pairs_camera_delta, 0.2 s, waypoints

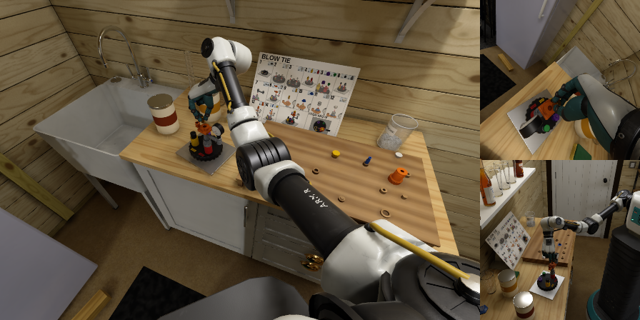R -125 -146 711, -3 67 74, -99 -13 8, 2, tips 15 39 124, 25 55 125, 5 56 125, -10 43 56, -22 42 51. Base. Head -21 48. Camera 1548, 0 -67 -75

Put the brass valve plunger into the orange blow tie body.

position x=+4 y=+11 z=+8 rotation rx=+0.5 ry=-0.4 rz=+0.3 grip=-2 thumb thumb_x=+1 thumb_y=+11 thumb_z=-4 index index_x=-2 index_y=-6 index_z=-2 middle middle_x=+0 middle_y=-6 middle_z=-2 ring ring_x=+0 ring_y=-1 ring_z=+1 little little_x=+1 little_y=-1 little_z=+0 | base forward=+0 left=+0 turn_left=+0.0 | head pan=+0.2 tilt=+0.0
